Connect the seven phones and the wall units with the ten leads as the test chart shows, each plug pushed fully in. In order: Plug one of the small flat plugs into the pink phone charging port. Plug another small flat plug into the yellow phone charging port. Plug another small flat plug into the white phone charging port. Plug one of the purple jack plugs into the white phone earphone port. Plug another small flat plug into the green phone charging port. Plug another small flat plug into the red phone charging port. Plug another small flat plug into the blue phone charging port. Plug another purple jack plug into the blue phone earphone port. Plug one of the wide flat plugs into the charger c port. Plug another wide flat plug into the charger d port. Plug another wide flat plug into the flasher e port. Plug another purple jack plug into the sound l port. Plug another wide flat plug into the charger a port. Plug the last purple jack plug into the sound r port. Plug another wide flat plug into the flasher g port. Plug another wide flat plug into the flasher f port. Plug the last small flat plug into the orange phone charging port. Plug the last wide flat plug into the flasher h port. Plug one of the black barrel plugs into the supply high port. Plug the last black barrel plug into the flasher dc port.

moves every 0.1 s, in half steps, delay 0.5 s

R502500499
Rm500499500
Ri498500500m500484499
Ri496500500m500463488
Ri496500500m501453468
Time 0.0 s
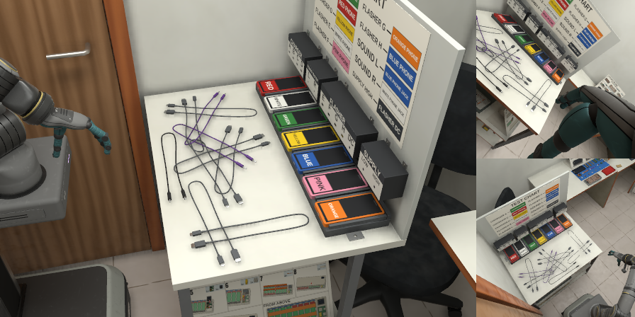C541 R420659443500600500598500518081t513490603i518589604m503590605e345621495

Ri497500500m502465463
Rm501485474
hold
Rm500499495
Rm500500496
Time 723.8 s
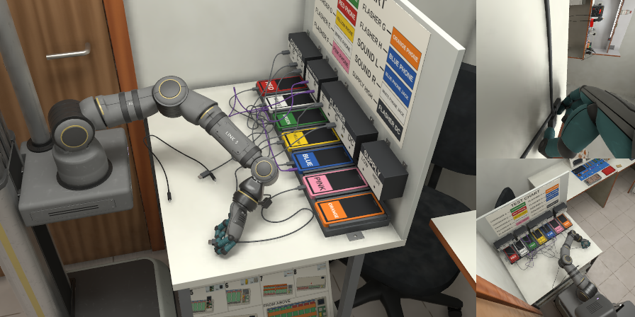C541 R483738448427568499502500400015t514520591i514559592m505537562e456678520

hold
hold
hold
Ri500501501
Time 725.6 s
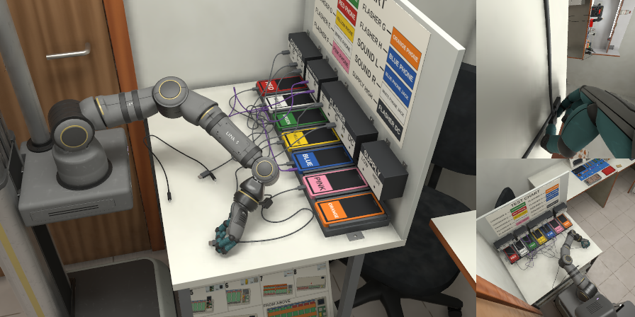C541 R484738448427568498502499400006t514526591i515552592m505537562e456678520

R500502500
R500496500m500500497
R500490500i503484490
R500480500e495494509
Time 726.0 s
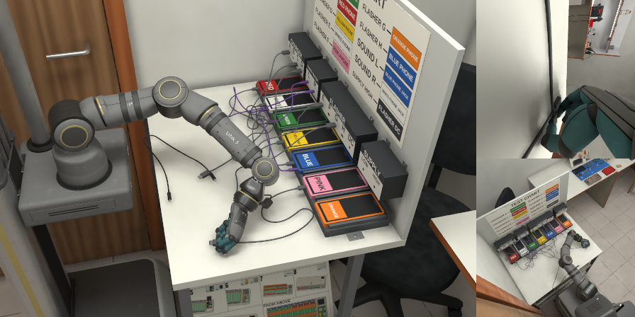C541 R483738448427568498502500400005t514526590i515551591m505537560e456678520

R500470500t501511495i502488493m500500498
R500462500t501506497i501492496m500500498
R500458500m500500498
R500470500m500501498
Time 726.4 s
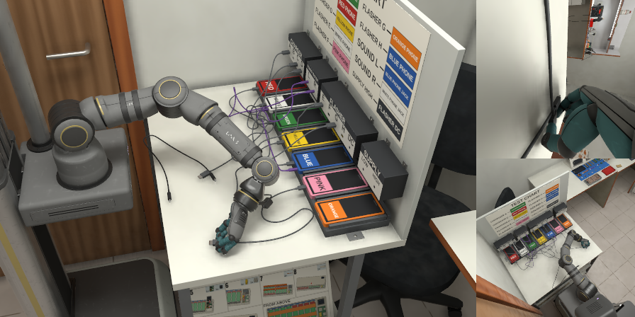C541 R484738448427568498502500400005t515527590i516551592m505537556e456678520

R500484500
hold
hold
hold
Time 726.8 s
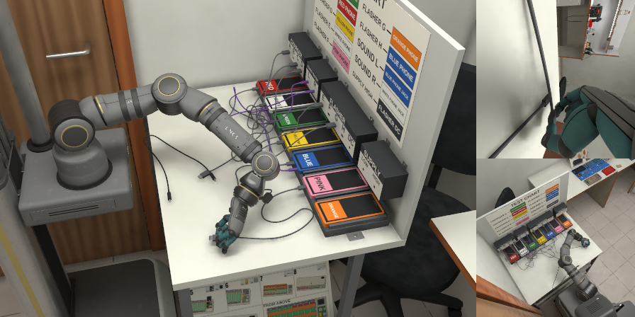C541 R484732448427568499502500400005t515526590i516550592m505537554e455676521

hold
hold
R502498499500498500500
R505492507500488500500
R512484517500476500500
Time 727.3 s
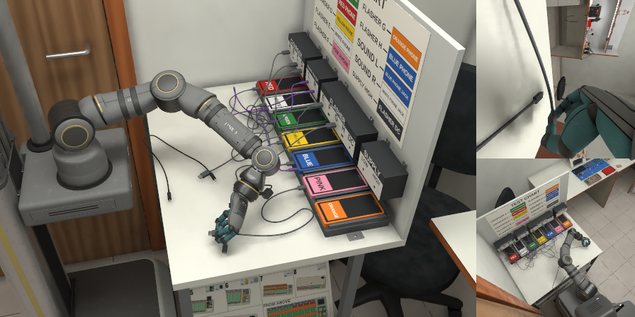C541 R483730448427568498502500400006t515526590i515550592m505538553e455675521

R517474530500462500500
R523468538500454500500
R525466544500448500500
R529468546498446501500
R528470549498444501500
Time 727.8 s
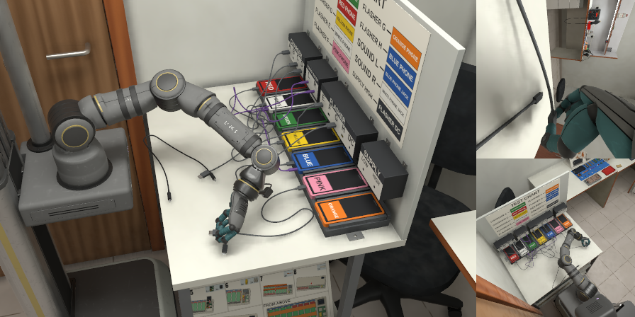C541 R484729449427568494508500400006t515526590i515550592m505538553e454673523

R528472551498444501500
R528472551498444501500
R529474553498446501500
R529476553499446503500
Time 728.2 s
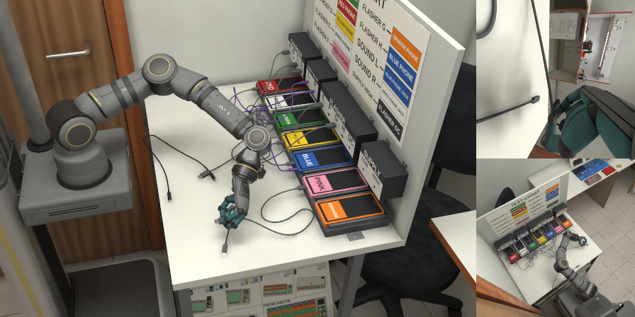C541 R488724454431568476533500406006t515526590i515550592m505538553e449669532

R527478554500446500500e441472536
R528478555500444500500
R529480557500444500500
R531482556498446501500
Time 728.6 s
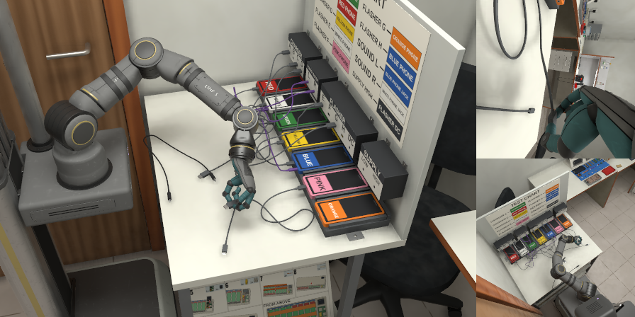C541 R494718464445568451566499424006t515526590i515550592m505538553e438661543

R531484556498446501500
R531484556500446500500
R531484556500444500500
R531486556500444500500
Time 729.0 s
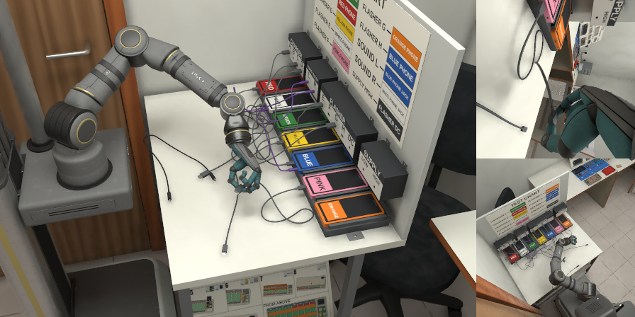C541 R499715472461567437585499447006t515526590i515550592m505538553e430657548

R531488556499446498500
R531490556499446498500
R533490556500446500500
R532490554500444500500
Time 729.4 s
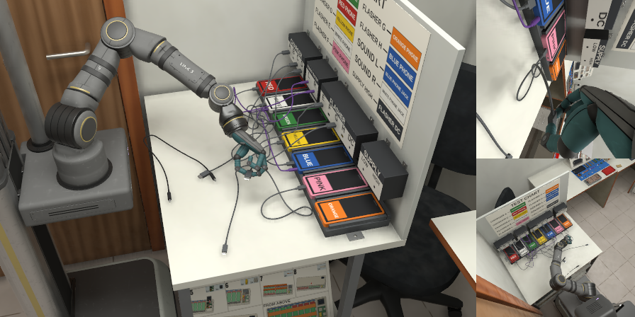C541 R506712483487567427598499481006t515526590i515550592m505538553e420650550

R532490554500444500500
R534492553499444498500t500509497i502491495
R533494551500444500500t500510496i502489494
R534496549500446500500t500512495i502488493
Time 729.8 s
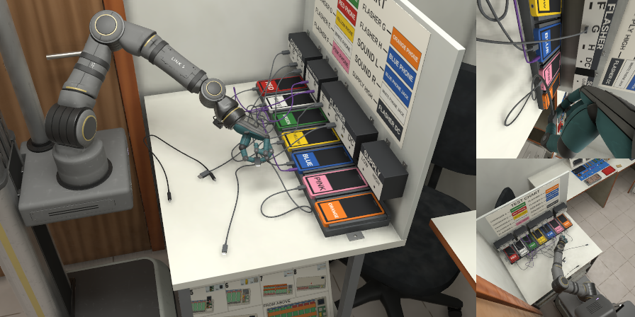C541 R512710493512566426599499514006t515526590i515550592m505538553e415644548

R534494549502446499500t501513494i502486491
R534494549501444497500t502515493i504485490
R536494548501444497500t502516492i503484489
R535494546501444497500
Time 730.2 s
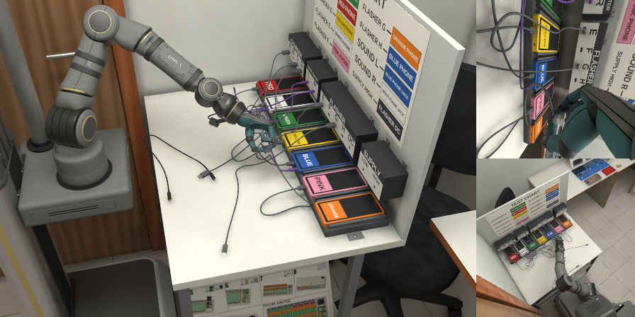C541 R518708501533566432591499542005t515526590i516550592m505538553e414639543

R536496543502444499500e538500456
R535496541502444499500e542510471
R536500539500444500500e548520484
R535500537500444500500e552528489
